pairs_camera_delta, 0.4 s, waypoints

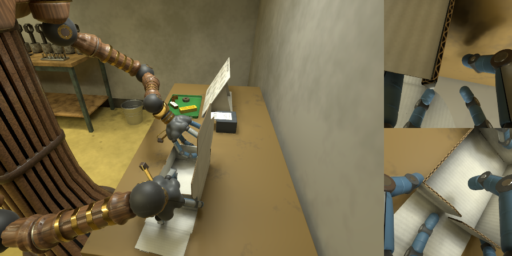R -79 247 750, 8 29 95, 97 18 -14, 160, tips 0 -68 180, 60 0 179, -1 112 176, -39 1 177. L 33 87 944, 70 68 22, -43 17 89, 81, tips 0 47 179, 42 -2 177, -2 -54 180, -47 0 179. Base. Camera 659, -1 -84 -55

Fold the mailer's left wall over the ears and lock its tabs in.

R: position x=+0 y=+5 z=+5 rotation rx=+1.4 ry=-0.3 rz=-0.2 grip=+35 thumb thumb_x=+0 thumb_y=-30 thumb_z=-3 index index_x=+0 index_y=+0 index_z=+0 middle middle_x=+0 middle_y=+16 middle_z=-8 ring ring_x=-15 ring_y=-2 ring_z=+3 | L: position x=+3 y=+4 z=+6 rotation rx=+1.1 ry=-1.0 rz=+0.6 grip=-16 thumb thumb_x=+0 thumb_y=+0 thumb_z=+0 index index_x=+2 index_y=+4 index_z=+1 middle middle_x=+4 middle_y=+16 middle_z=-2 ring ring_x=+0 ring_y=+0 ring_z=+0 | base forward=+0 left=+0 turn_left=+0.0
